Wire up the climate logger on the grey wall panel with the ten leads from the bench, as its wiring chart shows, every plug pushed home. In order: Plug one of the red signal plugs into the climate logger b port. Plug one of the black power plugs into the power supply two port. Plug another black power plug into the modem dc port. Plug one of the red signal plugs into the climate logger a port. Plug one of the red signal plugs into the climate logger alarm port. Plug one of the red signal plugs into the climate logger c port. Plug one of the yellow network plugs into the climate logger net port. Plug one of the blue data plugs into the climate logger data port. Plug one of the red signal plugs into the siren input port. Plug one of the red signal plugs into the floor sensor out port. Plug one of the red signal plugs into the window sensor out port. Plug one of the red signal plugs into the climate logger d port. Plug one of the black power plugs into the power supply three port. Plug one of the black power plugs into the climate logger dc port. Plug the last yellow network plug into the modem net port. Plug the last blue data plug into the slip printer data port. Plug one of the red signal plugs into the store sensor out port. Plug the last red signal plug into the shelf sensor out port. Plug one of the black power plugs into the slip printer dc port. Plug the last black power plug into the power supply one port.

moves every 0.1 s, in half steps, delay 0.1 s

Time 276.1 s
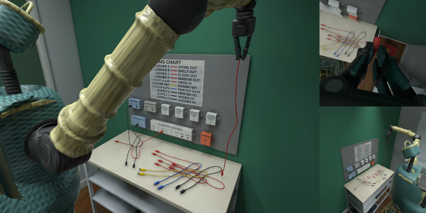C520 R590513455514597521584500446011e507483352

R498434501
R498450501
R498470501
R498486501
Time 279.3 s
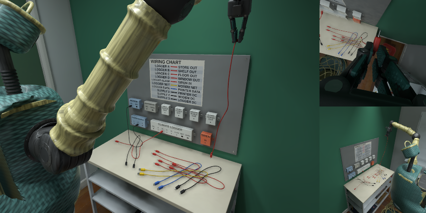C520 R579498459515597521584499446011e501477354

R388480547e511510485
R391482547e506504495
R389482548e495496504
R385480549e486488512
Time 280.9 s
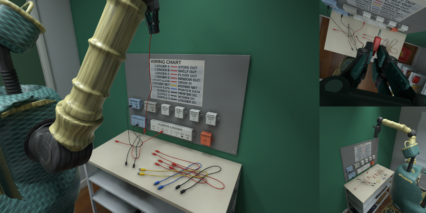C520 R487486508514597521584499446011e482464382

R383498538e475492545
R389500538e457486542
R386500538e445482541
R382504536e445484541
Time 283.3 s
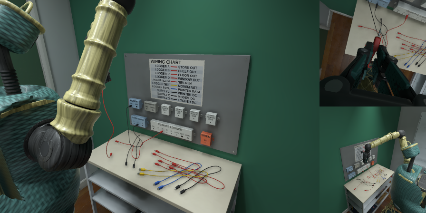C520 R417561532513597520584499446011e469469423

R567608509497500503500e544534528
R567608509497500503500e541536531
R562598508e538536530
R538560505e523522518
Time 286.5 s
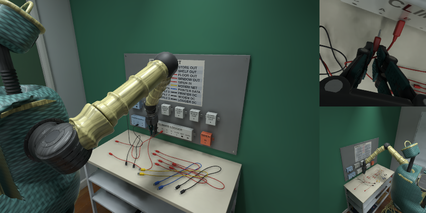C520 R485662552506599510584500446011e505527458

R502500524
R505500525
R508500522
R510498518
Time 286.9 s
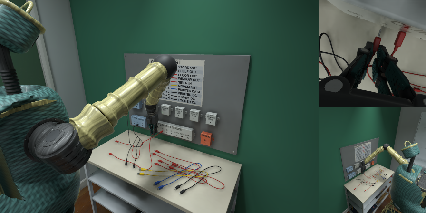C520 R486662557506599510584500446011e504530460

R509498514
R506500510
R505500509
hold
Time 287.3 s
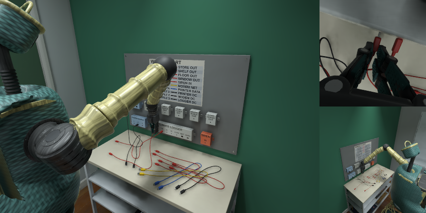C520 R487662559506599510584500446011e504531461

hold
hold
R505498509e504510502
R510498518e505516503
R511500519
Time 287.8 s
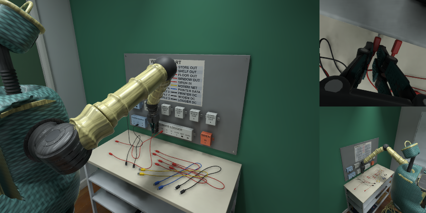C520 R488662560506599509584500446011e505533461

R511500519
R504500507
R500500500
hold
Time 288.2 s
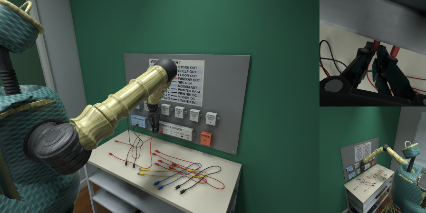C520 R488662561506599509584500446011e505533461

R500498500
hold
hold
R498498501500500500510
hold
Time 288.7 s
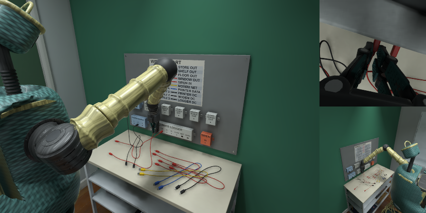C520 R488662561506599510584500446011e505533461

hold
hold
hold
hold
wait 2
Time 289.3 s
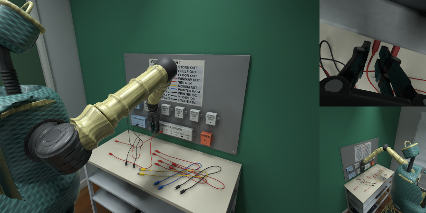C520 R488662561506599510584500446021e505532461

R502500499
hold
hold
hold
R495494494
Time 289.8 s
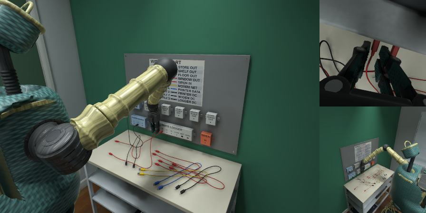C520 R488662561506599510584500446021e505532461

R490486485
R477476467
R465470446500498500500e498450470
R460470424500490500500e505444459
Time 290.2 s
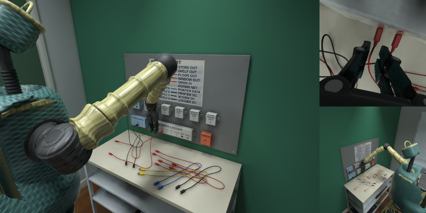C520 R484658554506599510584500446021e504525457

R464480410499480498500e514450452
R488496411500460500500
R515510418498438501503
R535520424498426501500e579528423
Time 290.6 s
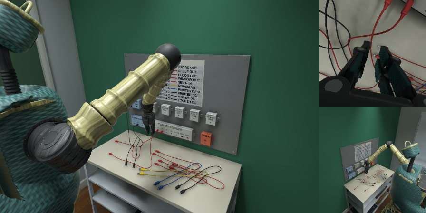C520 R481656535504599512596500473024e511518445

R544526424498420501500e586542415
R545524426500418500500e582548414
R545522429500416500500e575548412
R545524429499416498500e566550416
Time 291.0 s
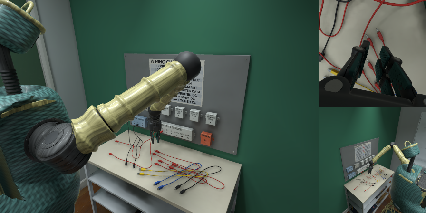C520 R491661519496599512594500534024e529528426

R545528429499418498504e557550419
R540532435500426500500e546548430
R535540445498436501500e536546449
R524552467500456500500e521544482
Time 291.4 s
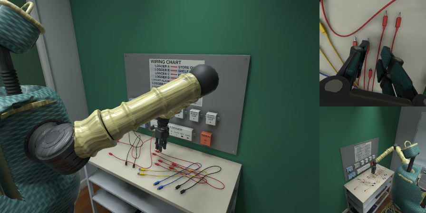C520 R500668505490599508562500579028e540538411

R514564486500476500500e512542505
R506556498499490498500e506534516
R501540502
R498518501
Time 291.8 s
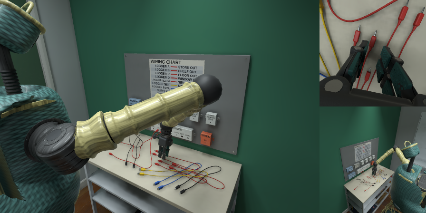C520 R502680503490599506552500585028e541546413

R500504500
hold
hold
R497510497500502500495
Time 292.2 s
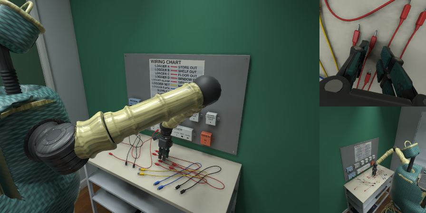C520 R502681503490599506553500585028e541546414

R496520493500504500493
R498530491
R499534493500502500500
R499530498
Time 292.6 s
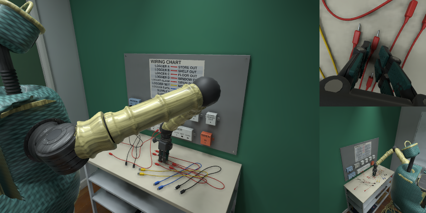C520 R502687501490599506554500584021e541549416

R498518501
hold
hold
R500504500500500500479
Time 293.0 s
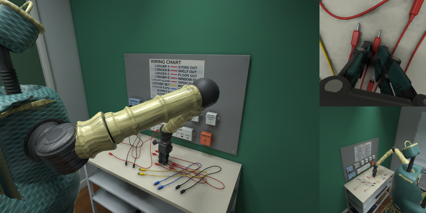C520 R502689502490599506555500584021e541549417

hold
hold
hold
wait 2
R500492500
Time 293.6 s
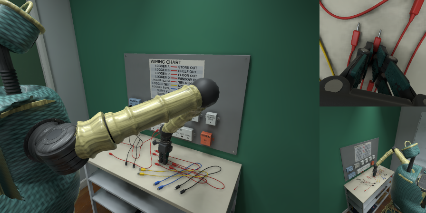C520 R502689502490599506555500584011e541549417

R500478500e504492483
R499448498e504478473
R498426501500504500500e500462469
R502418506500516500500e496454470
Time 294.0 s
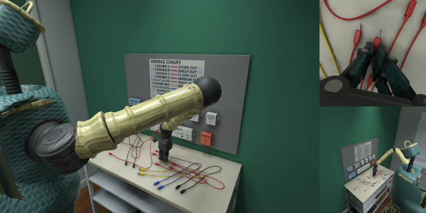C520 R502679502490599507556499583011e541544412

R506424513500530500500e492456478
R512444521498550501500e488460495
R516466526498568501500e483464514
R517478530500576500500e480464522
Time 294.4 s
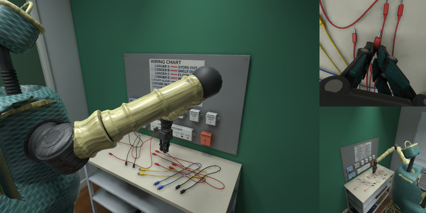C520 R505667505493599510581500558011e539535410

R518480531499578498500e476464528
R517480530499580498500e473466533
R518480531500580500500
R518482531500580500500
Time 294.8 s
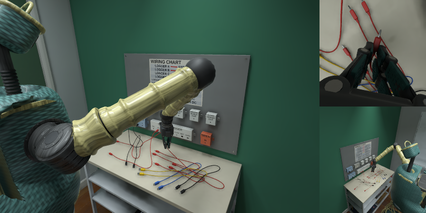C520 R509663512500599511600500502011e533528417

R518482531500578500500e467466538
R521486535499568498500e471476537
R526492541499554498500e478492539
R530502548500534500500e487510537
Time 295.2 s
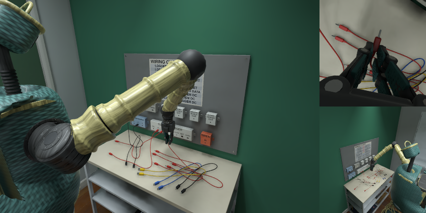C520 R514660520505599509588500453011e527523425

R531512550500516500500e494524534
R526514541502506499500e498524525
R517508527
R507502512
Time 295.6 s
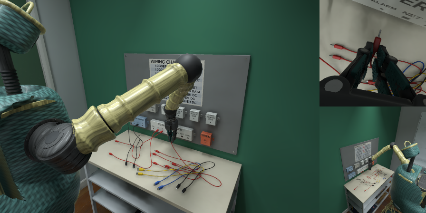C520 R520662529506599509584500446011e526528431

hold
hold
hold
R499502511
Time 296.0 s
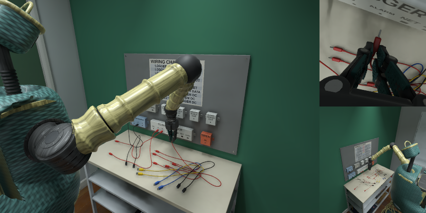C520 R520662529507599510584500446011e526528432

R497502521
R501502526500502500500
R504500523
R507500520
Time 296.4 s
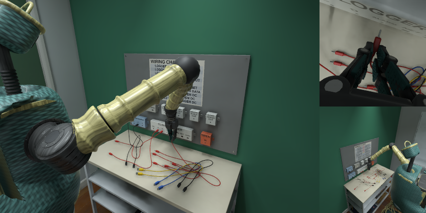C520 R520663534506599509584500446011e525530435

R510498518
R508498516
R507498515
hold
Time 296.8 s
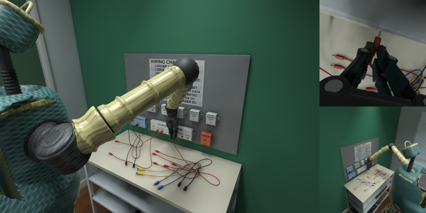C520 R522662537506599509584500446011e525532437

hold
hold
R506502510e504512502
R510502518
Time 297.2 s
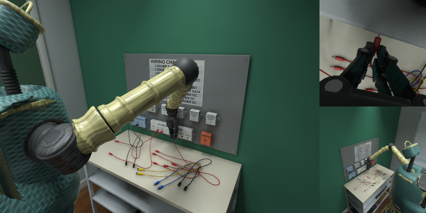C520 R522662537506599509584500445011e525532437

R512502521
R510502518
R505502509
R500502503
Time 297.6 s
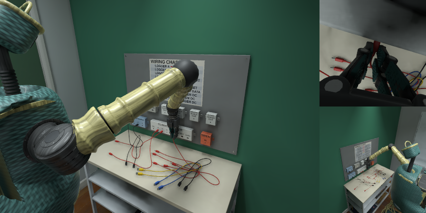C520 R523662539506599509584500445011e525534438

hold
R500500503
R500500503
hold
R500500503500500500510
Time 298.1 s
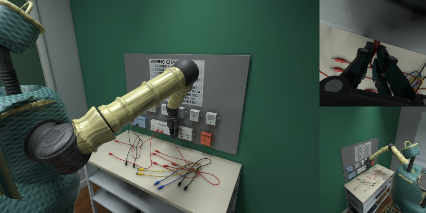C520 R523663538506599509584500445011e525533437

hold
hold
hold
hold
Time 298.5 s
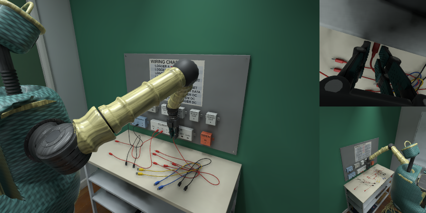C520 R523663539506599509584500445021e525533438

hold
hold
R496494495
R491486486
R477476467e504472473
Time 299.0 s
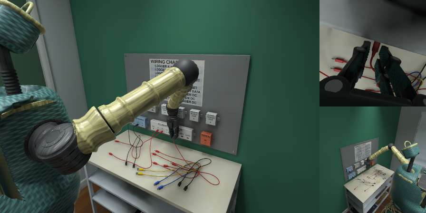C520 R522662538506599509584500445021e525531436

R464470447500498500500e505458459
R454470432500492500500e503452453
R445478428500482500500e503458453
R448492450500460500500e509484464
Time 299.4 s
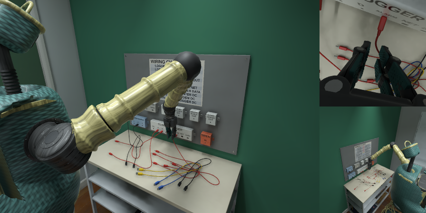C520 R514656526506599510586500449021e525522427

R457504476498442501503e519512476
R463514497498428501500e524532488
R464516507500420500504e523540494
R465516508500420500500e523546496
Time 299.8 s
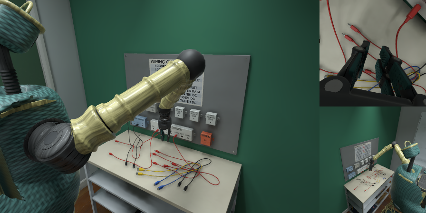C520 R505657522501599512600500493026e530527424

R465516508500420500500e521546500
R465518508500418500500e520546502
R468518508501420502500e515544506
R471520512501426502500e512544511
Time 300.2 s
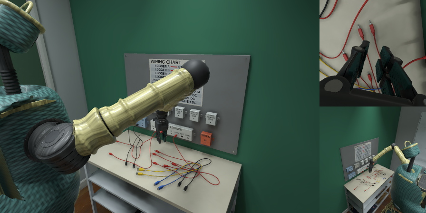C520 R497661523495599510586499552026e533536424

R477526516500434500503e507544520
R492542525500454500500e503548529
R508554532500474500500e500550531
R513562528
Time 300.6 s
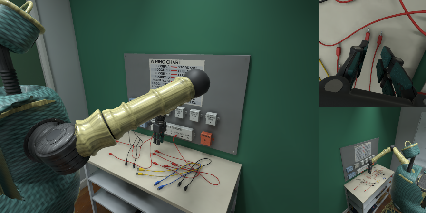C520 R494668528490599507557500582029e534546430

R512560521501498502500
R507546512
R502530506
R501512502
